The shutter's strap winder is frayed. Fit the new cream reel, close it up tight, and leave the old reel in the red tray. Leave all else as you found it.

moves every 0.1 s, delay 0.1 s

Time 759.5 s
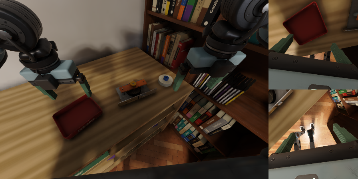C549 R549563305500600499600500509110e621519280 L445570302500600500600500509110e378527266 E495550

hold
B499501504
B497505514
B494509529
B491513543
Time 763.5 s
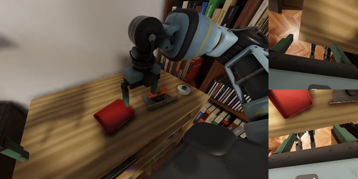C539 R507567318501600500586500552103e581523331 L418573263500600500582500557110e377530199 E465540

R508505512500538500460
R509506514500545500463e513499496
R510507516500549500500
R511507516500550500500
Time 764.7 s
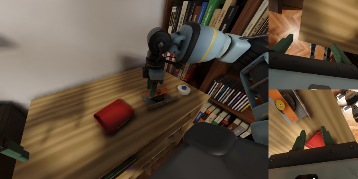C539 R520575337500600500502500400045e595527327 L418573263500600500582500557110e377530199 E465540

R510506516500550500500
R511507516500550500500
R511507516500550500500e506501497
R511507516500550500500
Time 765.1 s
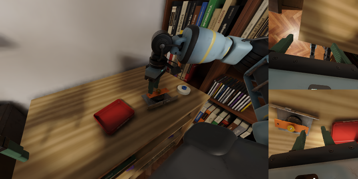C539 R524578344500600500433500426045e598529326 L418573263500600500582500557110e377530199 E465540

R510506516500550501500
R510507516500550501500
R511507516500550500500
R511507516500550500500e503499498
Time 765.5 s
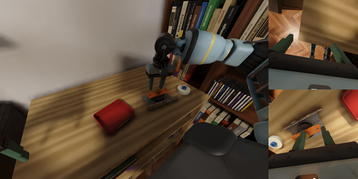C539 R529581351500600500400500492045e601530325 L418573263500600500582500557110e377530199 E465540

R511507516500550500500
R510506516500550500500
R510507515499550500500
R510506515500547500500
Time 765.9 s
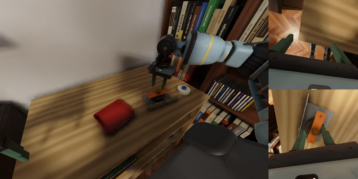C539 R534584358500600500422500563045e603531324 L418573263500600500582500557110e377530199 E465540

R509506513500543500500
R507504510500532500500e501498499
R504503506500519500500
R502501503500509500500
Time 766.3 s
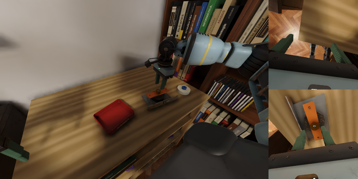C539 R537587363500600500467500594045e603532324 L418573263500600500582500557110e377530199 E465540

hold
hold
hold
R499502500500505500500
R499506501500511500500
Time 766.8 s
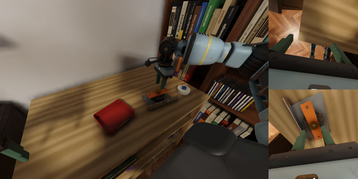C539 R538587364500600500472500596045e603531324 L418573263500600500582500557110e377530199 E465540

R500511501500516500500
R500516501500518500500
R500520501500512500500
R500521501500505500500
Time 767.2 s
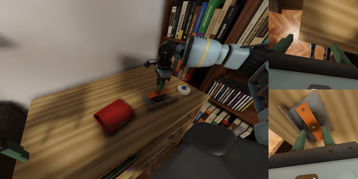C539 R537591364500600500493500600045e603533324 L418573263500600500582500557110e377530199 E465540

R500517500
R500511500
R500505500
R500501500500500501460
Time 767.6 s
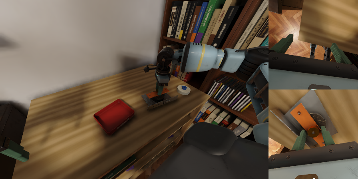C539 R537598364500600500498500600045e603535325 L418573263500600500582500557110e377530199 E465540

R500500500500500500460
R500500499500500500460
R500500500500500500469
hold
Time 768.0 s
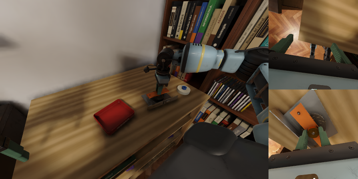C539 R537599364500600500498500600031e603535324 L418573263500600500582500557110e377530199 E465540

hold
R500502500500492500500
R500504500500483500500
R500505500500475500500
R500505500500472500500e501499499
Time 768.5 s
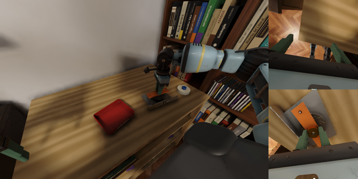C539 R537599364500600500486500599031e603535325 L418573263500600500582500557110e377530199 E465540

R500505500500474500500e500499500
R500505500501479500500
R500505500501488500500
hold
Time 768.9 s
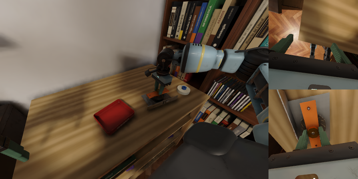C539 R537599364500600500451500587031e603535325 L418573263500600500582500557110e377531199 E465540

R500505500500499500500
hold
R500505500500497500500
R500504500500486500500
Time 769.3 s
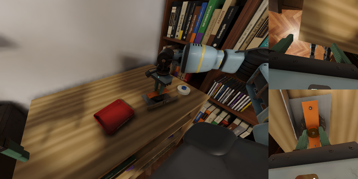C539 R537599364500600500448500585031e603535325 L418573263500600500582500557110e377531199 E465540

R500504500500472500500
R500503500500459499500
R500502500501450499500e499498500
R499501500501446500500
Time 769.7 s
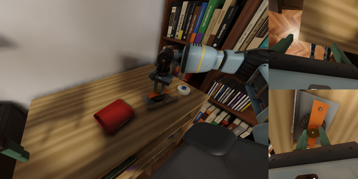C539 R537599364500600500415500552031e603536325 L418573263500600500582500557110e377531199 E465540

R499500500500445500500
R499500500500445500500
R499500500501445500500e501499499
R499500500501445500500
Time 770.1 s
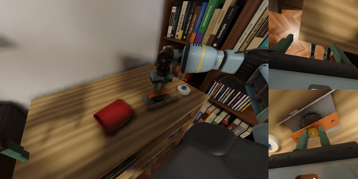C539 R537599364500600500403500474031e603536324 L418573263500600500582500557110e377530199 E465540

R499500500500445500500
R499500500500446499500
R499500500501446500500e499499500
R499500500501446500500
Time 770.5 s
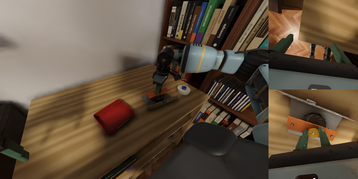C539 R538599364500600500453500412031e603536324 L418573263500600500582500557110e377530199 E465540

R499500500501446500500
R499500500501445500500
R499500500501445500500e499498500
R499500500501446500500
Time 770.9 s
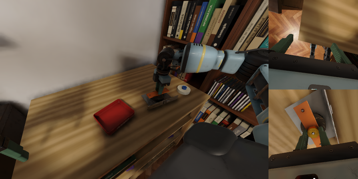C539 R538598364500600500532500405031e603536324 L418573263500600500582500557110e377530199 E465540

R499500500501446500500
R499500500501446500500
R499500500501446500500
R499500500501445500500e499499500
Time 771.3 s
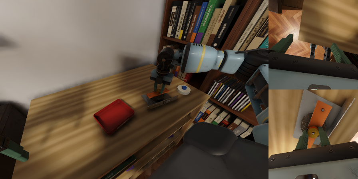C539 R538598364500600500591500458031e603536324 L418573263500600500582500557110e377530199 E465540

R499500499501445500500
R499500499500446500500
R499500500500447500500
R499500500500454500500e499498500
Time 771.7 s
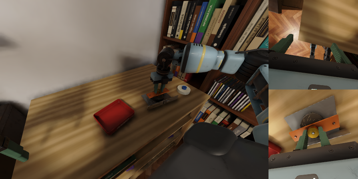C539 R538598364500600500593500537031e603536324 L418573263500600500582500557110e377530199 E465540

R499500500501464500500
R499500500501480500500
R499500500500493500500
hold
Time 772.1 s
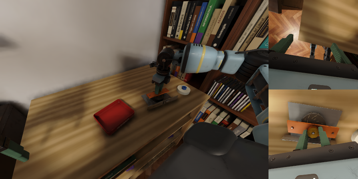C539 R537599364500600500569500573031e603536324 L418573263500600500582500557110e377530199 E465540

hold
R499500500500501500512
hold
hold
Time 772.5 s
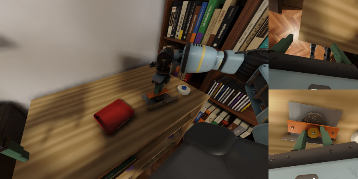C539 R537599364500600500569500573043e603536324 L418573263500600500582500557110e377530199 E465540

hold
R501500500500502500500
R500500500500514500500
R500500500500529500500
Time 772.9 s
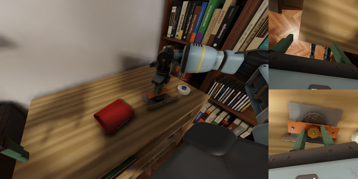C539 R537599364500600500571500570043e603536324 L418573263500600500582500557110e377530199 E465540

R500500500500542500500
R500500500499551500500e500497499
R500500500499554500500
R500499500500555500500
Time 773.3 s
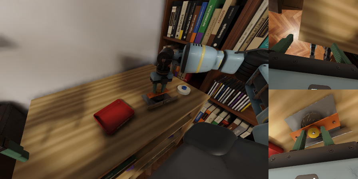C539 R537598364500600500599500512043e603536324 L418573263500600500582500557110e377530199 E465540

R500500500500556501500
R500501500500556501500e501499499
R500500500499555500500
R500499500499555500500
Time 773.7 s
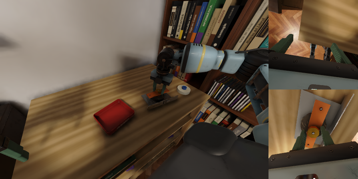C539 R537598364500600500576500434043e603536324 L418573263500600500582500557110e377530199 E465540

R500500500500555500500
R501501500500555500500e501498499
R500500500500556501500
R499500500500556501500
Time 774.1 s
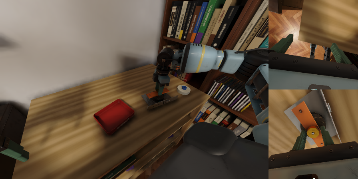C539 R538599364500600500503500400043e603536325 L418573263500600500582500557110e377531199 E465540

R500501500499555500500e499498500
R500500500499555500500
R500499500500555500500
R500500500500556500500
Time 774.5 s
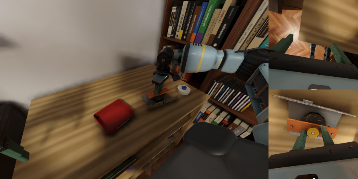C539 R537599364500600500428500430043e603535325 L418573263500600500582500557110e377530199 E465540

R500500500500556501500e499498500
R500500500500555501500
R500500500500555500500
R501500500499555500500
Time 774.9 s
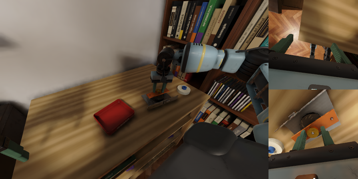C539 R537598364500600500400500506043e603535324 L418573263500600500582500557110e377530199 E465540

R500500500499555500500e499497500
R500500500499556500500
R499500500500556500500
R500500500500554500500
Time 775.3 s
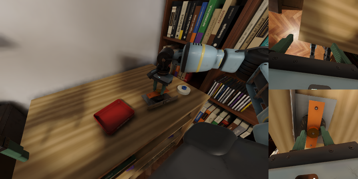C539 R537598364500600500438500578043e603535325 L418573263500600500582500557110e377530199 E465540

R500500500500546501500e501498499
R500500500500536501500
R500500500500521500500
hold
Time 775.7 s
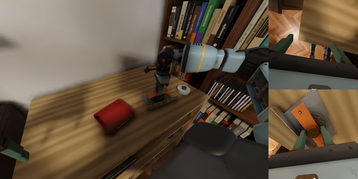C539 R537599364500600500495500600043e603535324 L418573263500600500582500557110e377530199 E465540

hold
hold
hold
R501500500499500500460
R501500500499500500460
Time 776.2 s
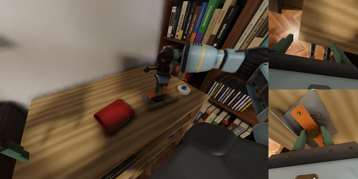C539 R537599364500600500497500600042e603535324 L418573263500600500582500557110e377530199 E465540

R500500500500500500465
hold
R500500500500497500500
R500500500500486500500
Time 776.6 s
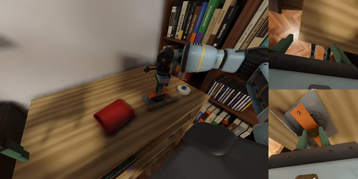C539 R538599364500600500497500600031e603535324 L418573263500600500582500557110e377530199 E465540

R500500500501472500500
R500500500501458500500
R500500500501449500500e499498500
R500500500501445500500
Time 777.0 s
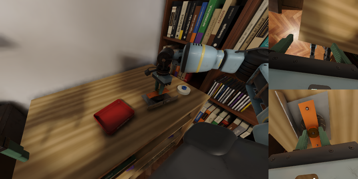C539 R538599364500600499451501587031e603535324 L418573263500600500582500557110e377530199 E465540

R500500500501444500500
R500500500501445500500
R500500500501445500500e501499499
R500500500501445500500
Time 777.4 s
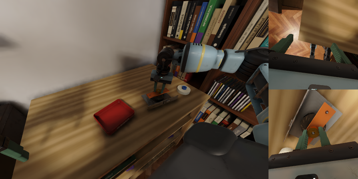C539 R538598364500600500403500522031e603535324 L418573263500600500582500557110e377530199 E465540

R500500500501444500500
R500500500500444500500
R500500500500445500500e500500500
R500500500501445500500
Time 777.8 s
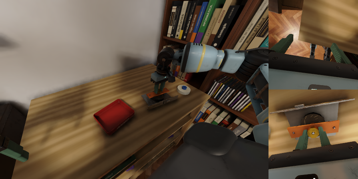C539 R538598364500600500418500443031e603536324 L418573263500600500582500557110e377530199 E465540

R500500500501444500500
R500500500501444500500e499499500
R500500500501445500500
R500500500501445500500
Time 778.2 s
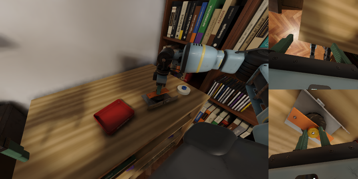C539 R538598364500600499487499401031e603536324 L418573263500600500582500557110e377530199 E465540

R500500500501444500500
R500500500501445500500e499499500
R500499500502445500500
R500499500502444500500
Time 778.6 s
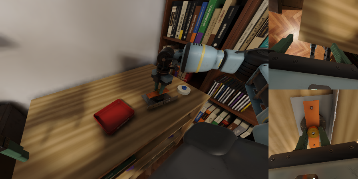C539 R538598364500600499564499423031e603536324 L418573263500600500582500557110e377530199 E465540

R500499500501444500500
R500499500501445500500e499498500
R500499500501445500500
R500499500501444500500
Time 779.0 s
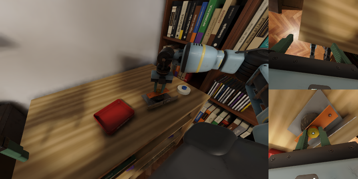C539 R538598364500600500600500495031e603536324 L418573263500600500582500557110e377530199 E465540

R500499500500446500500
R500499500500454500500
R500499500501464500500e500497499
R500499500501479500500
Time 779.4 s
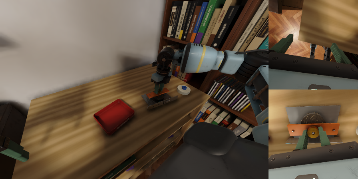C539 R538598364500600500577500564031e603537324 L418573263500600500582500557110e377530199 E465540

R500500500500492500500
hold
hold
R500500500500501500511
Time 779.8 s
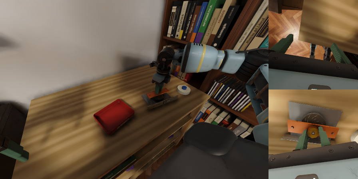C539 R538598364500600500568500573031e603536324 L418573263500600500582500557110e377530199 E465540

hold
hold
hold
R500500500500502500500
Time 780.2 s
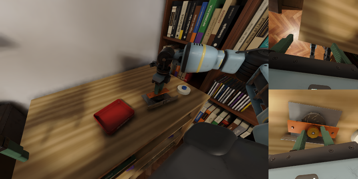C539 R538598364500600500569500572042e603536324 L418573263500600500582500557110e377530199 E465540

R500500500500514500500
R500500500500528500500
R500500499500542500500
R500500499499551500500
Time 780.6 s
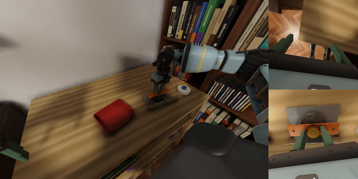C539 R538598364500600500587500549042e603536324 L418573263500600500582500557110e377530199 E465540

R500500500499554500500e499498500
R500500501500555500500
R500499500500556500500
R500500500499556501500e501498499
